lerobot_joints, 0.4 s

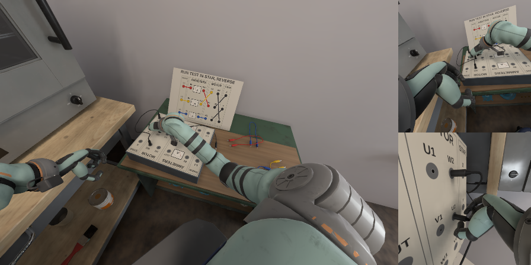R joints 33 17 -10 96 35 -75 -23, 612 -188 100, 50 -38 -78, 60 80 0, 11, tips 14 22 91, 15 56 92, 6 36 60. L joints 46 42 -29 126 85 -91 79, 430 48 225, -20 -43 -88, -91 42 0, 11, tips 14 -22 90, 14 -57 92, 6 -36 62. Torso joints 217. Base. Head -36 41. Camera 142 -49 613, 50 -44 -75, -57 -81 9
{"right_j1.pos": 33.0, "right_j2.pos": 16.8, "right_j3.pos": -10.5, "right_j4.pos": 96.4, "right_j5.pos": 35.3, "right_j6.pos": -75.2, "right_j7.pos": -22.5, "right_grip.pos": 14, "right_thumb_x.pos": 14.3, "right_thumb_y.pos": 22.1, "right_thumb_z.pos": 90.6, "right_index_x.pos": 14.6, "right_index_y.pos": 56.1, "right_index_z.pos": 91.7, "right_middle_x.pos": 5.6, "right_middle_y.pos": 35.5, "right_middle_z.pos": 59.7, "left_j1.pos": 45.6, "left_j2.pos": 42.1, "left_j3.pos": -29.2, "left_j4.pos": 126.4, "left_j5.pos": 84.8, "left_j6.pos": -90.7, "left_j7.pos": 79.1, "left_grip.pos": 14, "left_thumb_x.pos": 14.1, "left_thumb_y.pos": -22.5, "left_thumb_z.pos": 90.3, "left_index_x.pos": 14.3, "left_index_y.pos": -56.5, "left_index_z.pos": 91.5, "left_middle_x.pos": 5.5, "left_middle_y.pos": -36.5, "left_middle_z.pos": 62.5, "t1.pos": 217.3, "forward.pos": 0.0, "left.pos": 0.0, "turn_left.pos": 0.0, "pan.pos": -35.5, "tilt.pos": 41.2}

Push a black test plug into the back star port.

{"right_j1.pos": 33.0, "right_j2.pos": 16.6, "right_j3.pos": -10.5, "right_j4.pos": 97.0, "right_j5.pos": 35.4, "right_j6.pos": -76.1, "right_j7.pos": -22.0, "right_grip.pos": 14, "right_thumb_x.pos": 14.6, "right_thumb_y.pos": 22.3, "right_thumb_z.pos": 90.1, "right_index_x.pos": 15.1, "right_index_y.pos": 55.9, "right_index_z.pos": 91.6, "right_middle_x.pos": 4.6, "right_middle_y.pos": 37.5, "right_middle_z.pos": 64.7, "left_j1.pos": 45.6, "left_j2.pos": 42.0, "left_j3.pos": -29.2, "left_j4.pos": 126.3, "left_j5.pos": 84.8, "left_j6.pos": -90.7, "left_j7.pos": 79.0, "left_grip.pos": 14, "left_thumb_x.pos": 14.5, "left_thumb_y.pos": -22.1, "left_thumb_z.pos": 90.0, "left_index_x.pos": 13.9, "left_index_y.pos": -56.4, "left_index_z.pos": 91.5, "left_middle_x.pos": 5.5, "left_middle_y.pos": -36.5, "left_middle_z.pos": 62.6, "t1.pos": 217.2, "forward.pos": 0.0, "left.pos": 0.0, "turn_left.pos": 0.0, "pan.pos": -35.5, "tilt.pos": 41.1}
